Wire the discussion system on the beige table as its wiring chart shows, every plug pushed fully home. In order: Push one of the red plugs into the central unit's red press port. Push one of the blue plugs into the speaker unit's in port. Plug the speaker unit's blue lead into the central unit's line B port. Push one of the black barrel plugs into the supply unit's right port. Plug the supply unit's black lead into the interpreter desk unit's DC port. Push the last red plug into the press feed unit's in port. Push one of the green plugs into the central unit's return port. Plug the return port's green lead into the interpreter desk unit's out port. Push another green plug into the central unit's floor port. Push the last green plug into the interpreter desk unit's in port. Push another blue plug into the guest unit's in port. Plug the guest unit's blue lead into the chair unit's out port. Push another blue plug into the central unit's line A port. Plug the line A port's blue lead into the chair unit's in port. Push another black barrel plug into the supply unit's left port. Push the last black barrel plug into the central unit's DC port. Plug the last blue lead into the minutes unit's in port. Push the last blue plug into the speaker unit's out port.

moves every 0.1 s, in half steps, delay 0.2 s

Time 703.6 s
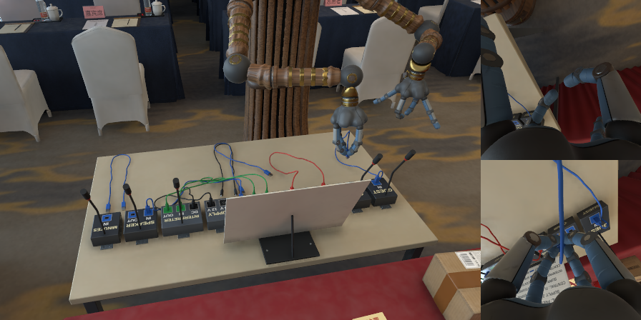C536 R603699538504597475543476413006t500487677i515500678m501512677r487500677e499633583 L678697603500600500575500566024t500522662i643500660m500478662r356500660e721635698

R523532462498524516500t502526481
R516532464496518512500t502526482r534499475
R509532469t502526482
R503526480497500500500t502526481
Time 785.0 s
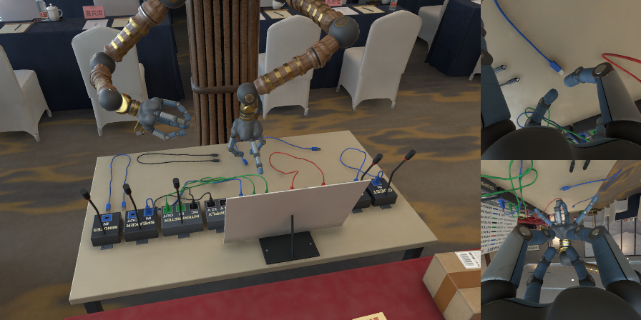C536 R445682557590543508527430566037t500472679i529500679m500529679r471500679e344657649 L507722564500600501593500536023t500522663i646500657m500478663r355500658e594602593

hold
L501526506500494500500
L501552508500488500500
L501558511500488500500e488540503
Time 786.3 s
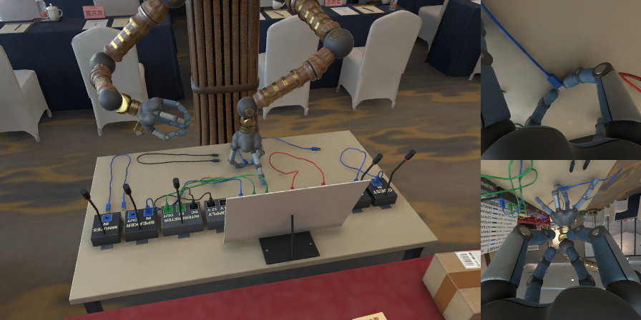C536 R445681557590543508527430566037t500472679i529500679m500529679r471500679e344657649 L506738566500600500589500545020t500520662i646500657m500480662r355500658e592613594

Lt500496500m500505500
Lt500496500m500504500
Lt500501500m499500500
Lt500495496i497500503m500509493r503500503
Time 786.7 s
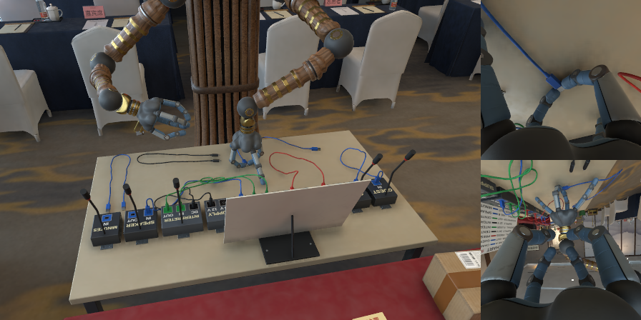C536 R445681557590543508527430566037t500472679i529500679m500529679r471500679e344657649 L506738566500600500589500545009t500514662i646500657m500485662r355500658e592613594

Lt500489491i495500504m500518485r507500506
Lt500485487i492500506m500524479r508500506
L502498501t500486488i492500506m500521482r508500506
L502484501t500486489i492500506m500521483r508500506
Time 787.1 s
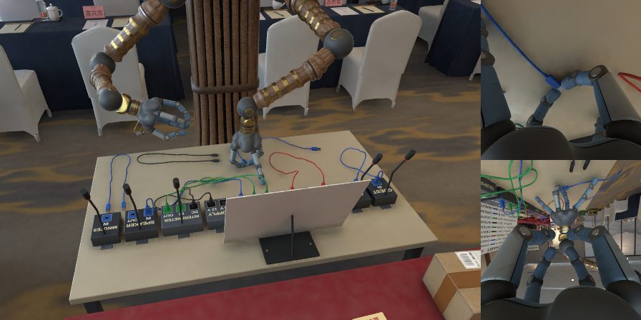C536 R445681557590543508527430566037t500472679i529500679m500529679r471500679e344657649 L506738566500600500589500545006t500513661i642500660m500488660r359500662e592614594

L502466504i492500506r508500506
L500450503i492500505r508500505e505466494
L502436501t500486489i492500505r508500505e508458493
L502422501i492500505r508500505e515452497
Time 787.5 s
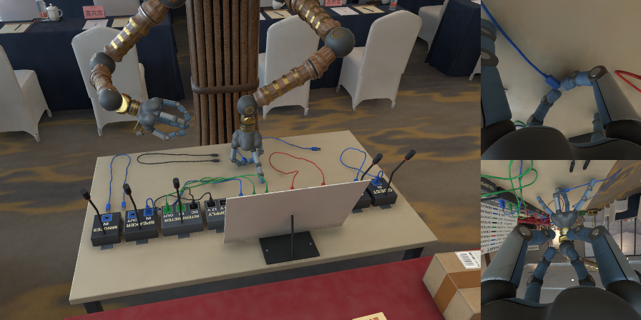C536 R445681557590543508527430566037t500472679i529500679m500529679r471500679e344657649 L507733566500600499589500545005t500513660i633500667m500488660r367500668e593609593

L502414504i493500504r508500505e512450497
L503418502502498501500i492500504r509500504e511450499
L505428504500496503500i493500504r506500503
L505446504498484506500i494500503r505500502
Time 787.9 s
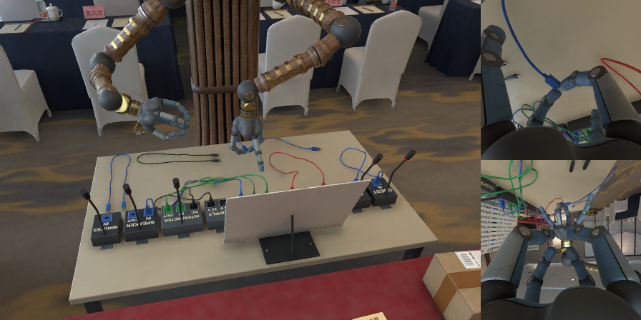C536 R445681557590543508527430566037t500472679i529500679m500529679r471500679e344657649 L507716566500600499589501545005t500513660i624500673m500488660r377500674e597597593

L507466508497474510500i495500503
L508478509496470515500
L510486510496468515500
L509488507496468515500e539516528
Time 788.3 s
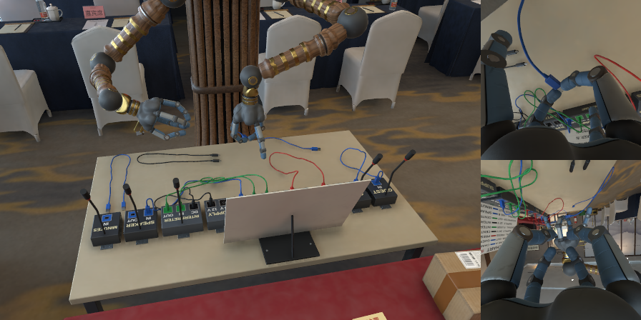C536 R445681557590543508527430566037t500472679i529500679m500529679r471500679e344657649 L507705567494600497582507557005t500513660i617500676m500488660r383500676e605595598

L509488507496470515500e542512531
L508488509498470516500e540522534
L510490510499470517500e541526538
L510490510499470517500e539528538
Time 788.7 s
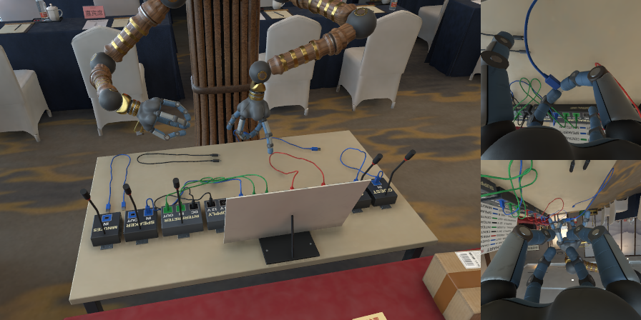C536 R445681557590543508527430566037t500472679i529500679m500529679r471500679e344657649 L509703568484598491564517575005t500513660i615500677m500488660r384500677e615599605

L508488509499470517500e537530540
L509488507501470518500e538528543
L510488510501470518500
L511488509501470518500
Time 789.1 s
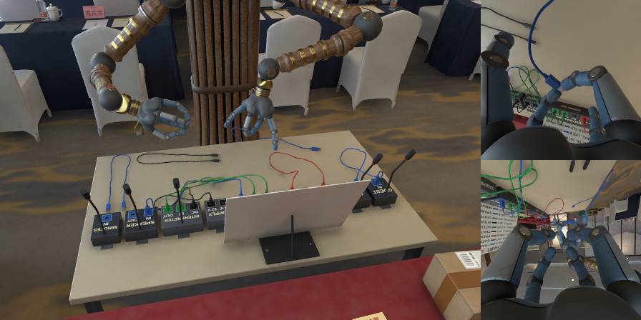C536 R445681557590543508527430566037t500472679i529500679m500529679r471500679e344657649 L510701569476596487545523586005t500513660i615500677m500488660r384500677e621603611

R508500503501500498500 L508490509502472520500
R537502511502500491500 L509490507504472518500
R568506520502500484500e535538504 L508488509505472519500
R581506526502500481500e541544507 L508488509504472521500
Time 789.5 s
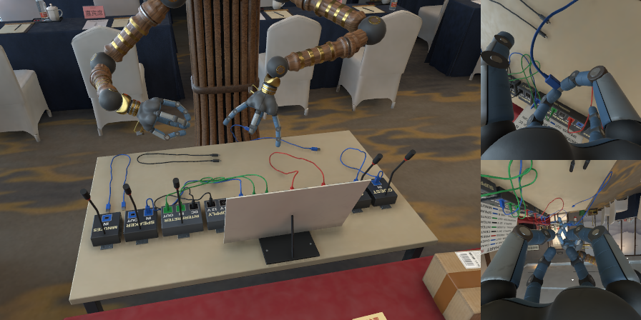C536 R446682558591541509526429565037t500472679i529500679m500529679r471500679e346659649 L512698571465592481517526595005t500513660i615500677m500488660r384500677e631613625

R583506527504500482500e547548509 L511490509504472521500
R583508527505500481500e551548510 L510490510507474521500
R581508526503500480500e551546510 L508488509507474521500
R580508525503500480500e554544509 L508490509507474521500
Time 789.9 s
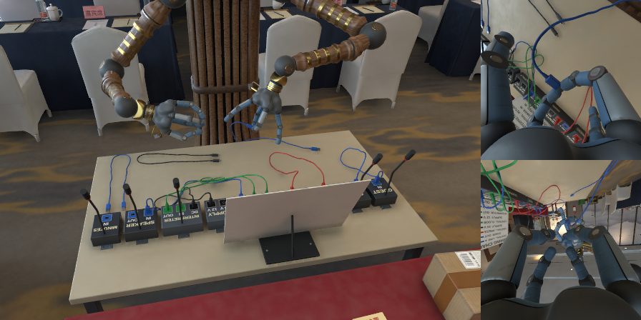C536 R465683563596528510516424563037t500472679i529500679m500529679r471500679e356669652 L513695572456587476492523597005t500513660i615500677m500488660r384500677e637622637

R581506526505500481500e557544512 L507490508507476521500
R583506527504500482500e560542511 L503494505504486514500
R574508525504500482500e555536511
R544504515501500488500
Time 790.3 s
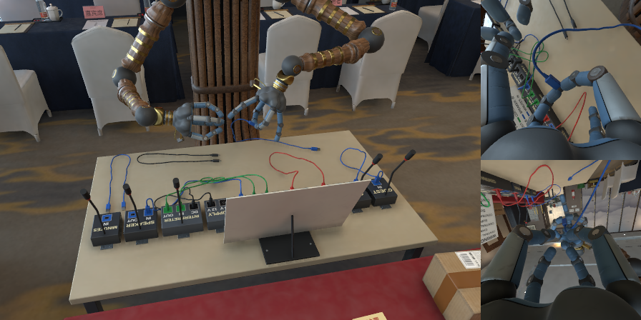C536 R483684568599513510504421561037t500472679i529500679m500529679r471500679e368679654 L514693573448581472471515595005t500512660i615500677m500488660r384500677e639629648

hold
L499498502
hold
hold
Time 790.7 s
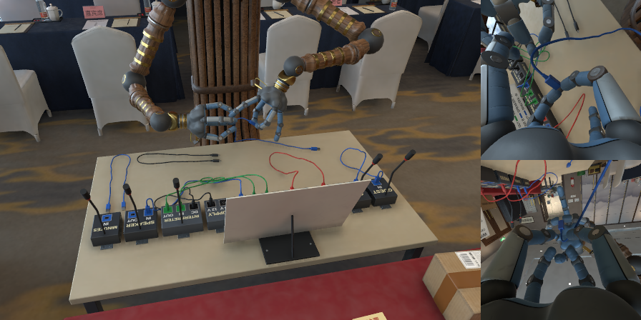C536 R491685570599506511498420560037t500472679i529500679m500529679r471500679e373682655 L515693573448580472471514595005t500512660i615500677m500488660r384500677e639629648

hold
hold
Lt500485488m501521484
R498500503
hold
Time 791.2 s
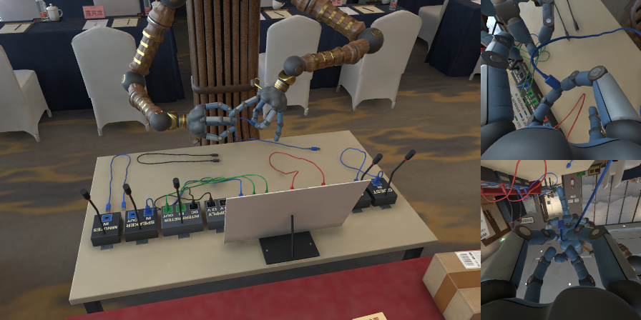C536 R491685570599506511498420560037t500472679i529500679m500529679r471500679e373682655 L515693573448580472471514595005t500512660i615500677m500488660r384500677e639629648

R499498502
hold
R499496504507506501500t500494500i505500500m500505500r495500500e485492503
R499492512519514505500e454474510
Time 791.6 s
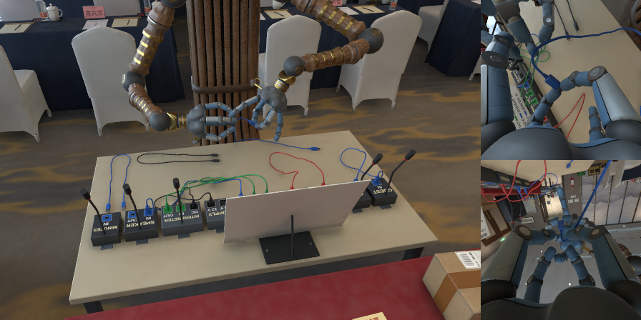C536 R491685570599506511498420560037t500472679i529500679m500529679r471500679e373681655 L515693573448580472471514595005t500512660i615500677m500487661r384500677e639629648

R496490515525518507500t500496500e436460510 Lm500522482
R495488516528520507500e431452507
R499490514528522507500e433448501
R503492512529522505500e436446490
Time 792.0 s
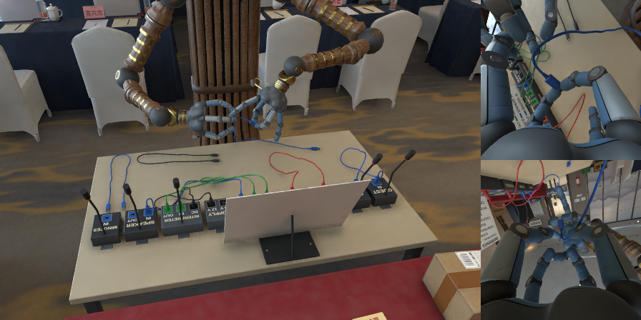C536 R491683572600509501507412547047t500466679i533500679m500533679r467500679e360673658 L515693573448580472471514595005t500512660i615500677m501487661r384500677e639629648

R511494511523518503500e454456484
R524496511514512501500e479478481
R538500507507506501500e503498474
R547504502503502500500e516508467
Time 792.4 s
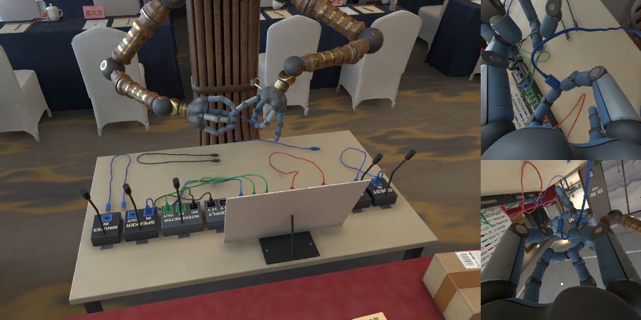C536 R492682574599513490515406529048t500466679i534500679m500534679r466500679e350665656 L514693573448580472471514595005t500512660i616500677m501487661r384500677e639629648

R551506500
R550508498
R538508497t500505500i496500500m500495500r505500500
R521508499 Lt500486489m500524480
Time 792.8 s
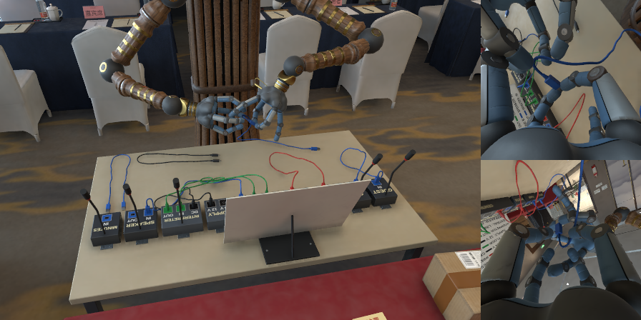C536 R503684574598513488516405526047t500466679i534500679m501533679r466500679e354667648 L515693573448580472471514595005t500512660i616500677m500487661r384500677e639629648

R510508500t500501500i500500501m499499500r501500500
R510508500t500505498i494500498m499493497r507500497
R510508500t500501500i499499500m499499500r501500500
R510508500t500503499i497499499m499496499r504500499
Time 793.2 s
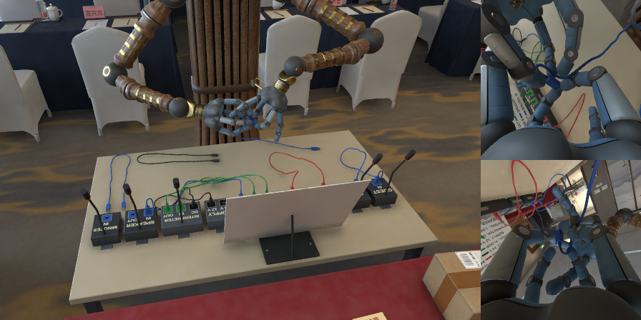C536 R507685573598513488516405526040t500470679i530501678m501530679r470500679e356668647 L515693573448580472471514595005t500512660i615500677m500487661r384500677e639629649

R507506501t500505498i493499497m500492497r507500497
R504502501t500499501i501499502m500501501r499500501
Ri504498503m500504502
Ri506498504
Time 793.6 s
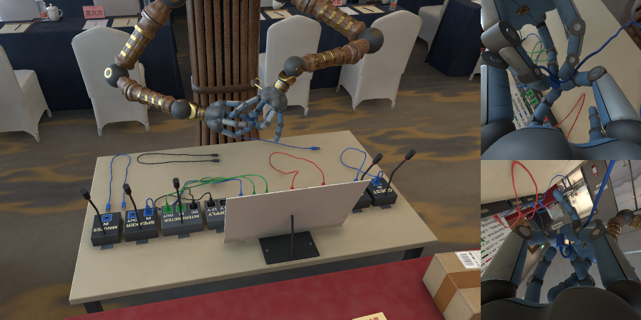C536 R509687573598513488516405525031t500474677i526501676m500525677r475500677e358669646 L515693573448580472471514595005t500512660i615500677m500487661r384500677e639629649

Rt500505500i499498502m500496501r503500501
Ri498499501m500495500
Rt500506500i497499501m500494500r505500500
Rt500505500i496499501m500494500r506500500
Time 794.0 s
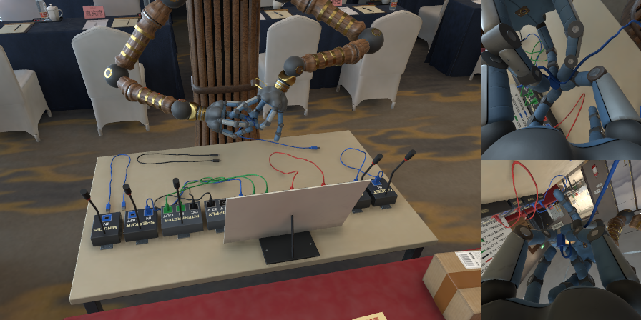C536 R509687573598513488516405525031t500475679i525501678m500526679r474500679e358669646 L515693573448580472471514595005t500512660i615500677m500487661r384500677e639629649

Rt500505500i496498501m500494500r506500500
Rt500505500i495498501m500494500r506500500
Rt500505500i495498500m500494499r506500499
Rt500505500i494499500m500494500r506500500
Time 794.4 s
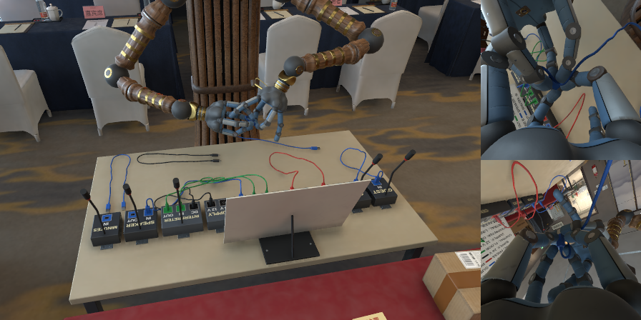C536 R509687573598513488516405525019t500481679i521502679m500520680r479500679e358669646 L515693573448580472471514595005t500512660i615500677m500487661r384500677e639629649

Rt500500499i493499499m500494499r501500499
Rt500503499i496499498m500496498r503500498
Rt500514493i481499489m500481488r520500489
Rt500525485i467500476m501467476r534500477
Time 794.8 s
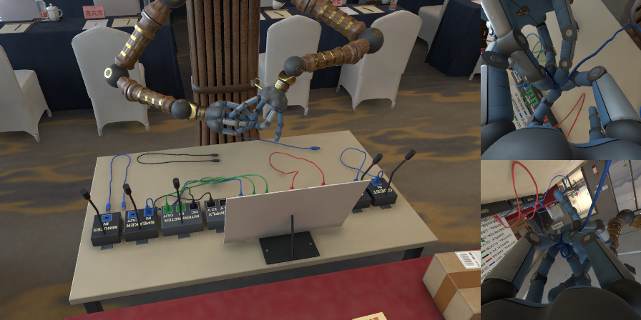C536 R509687573598513488516405525012t500484679i517501680m500515680r483500680e358669646 L515693573448580472471514595005t500512660i615500677m500487661r384500677e639629649

Rt500531478i458500466m501458466r542500467
hold
Rt500529480i459499468m500459467
hold
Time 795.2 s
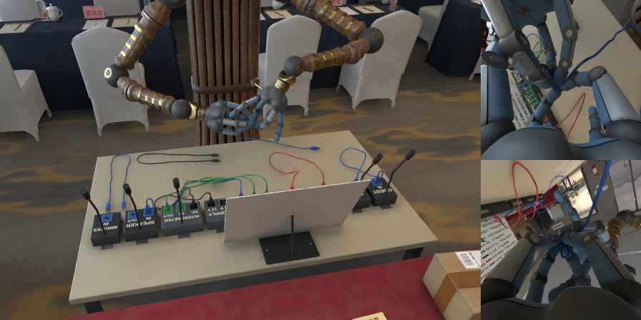C536 R509687573598514488516405525007t500487678i515501679m500513679r486500678e358669645 L515693573448580472471515595005t500512660i615500677m501487661r384500677e639629648

hold
hold
Lt500487490i503500498m499521482r498500499
Lt500495496i515500492m499511491r486500493
Lt500503501i522500487m499499499r475500484
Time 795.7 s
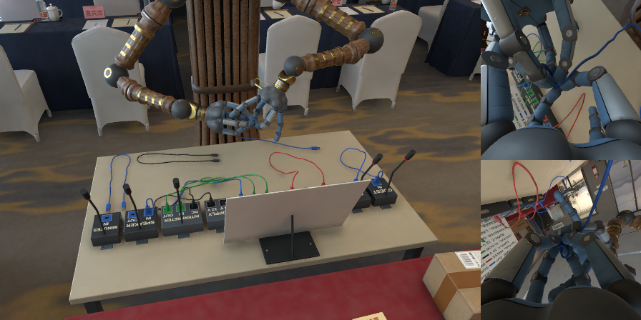C536 R509687573598514488516405526006t500487678i515501679m500513679r486500678e358669645 L515693573448581472471515595005t500512660i615500677m501487661r384500677e639629648

R502498501 Lt500506503i525500484m499495502r479500486
Lt500507503i517500487m499495502r485500489
Lt500506502m499496502
L504492508t500508501m500493501r495500496
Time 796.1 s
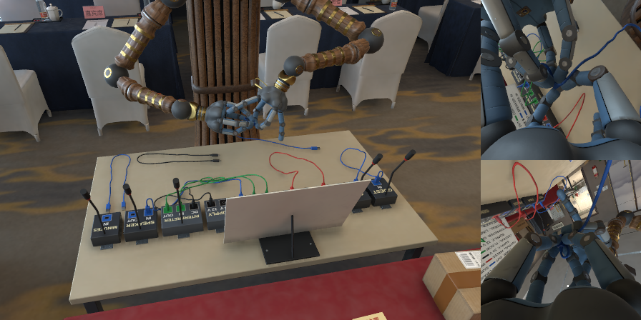C536 R509687573598514488516405526006t500487678i515501679m500513678r486500678e358669645 L515693573448580472471514595013t500516662i640500662m500483662r361500663e639629648

L510478516m500496500
R499500502496496499500 L516470525t500505500
R499500502487490497500 L512472533e516478518
R500498500484490498500 L510476539e517480521
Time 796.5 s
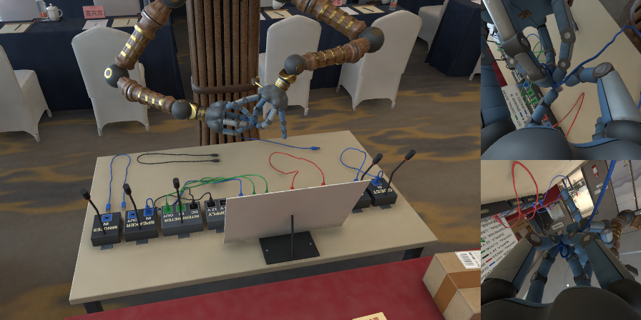C536 R509687573598513488516405526006t500487679i515501679m500513678r486500678e358669646 L516691575448580472471514595026t500523663i645500658m500478663r355500658e641628650

L505478545t500498500
L503480551t500496500
R499498502498500499500 L502480552
L502484540
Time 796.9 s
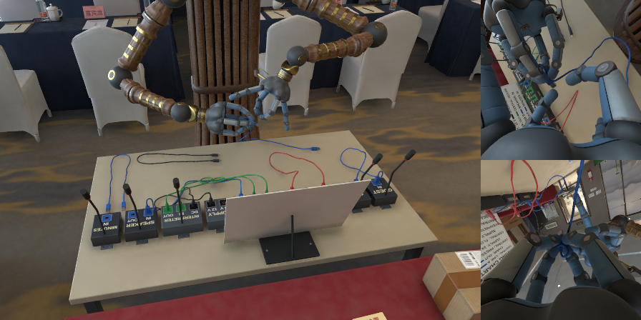C536 R509687573599511493513407534006t500487679i515501679m500513678r486500678e361672647 L518685584448580471471515595027t500524663i646500657m500478663r354500658e645625658

L500492520
R499500502
hold
hold
